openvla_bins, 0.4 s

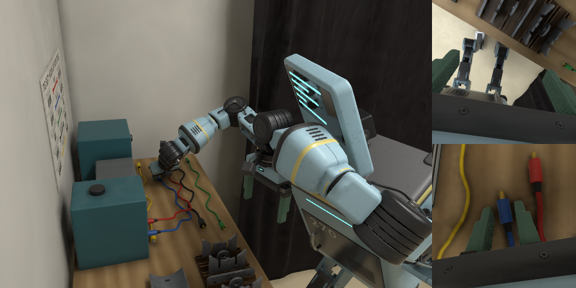R -241 138 1477, -35 50 79, 84 -21 51, 28. L 119 150 863, -4 91 41, -59 -35 73, 110. Base. Camera 1615, 4 -91 -41

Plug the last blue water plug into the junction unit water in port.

128 129 128 128 128 128 0 128 128 128 128 128 128 255 128 128 128
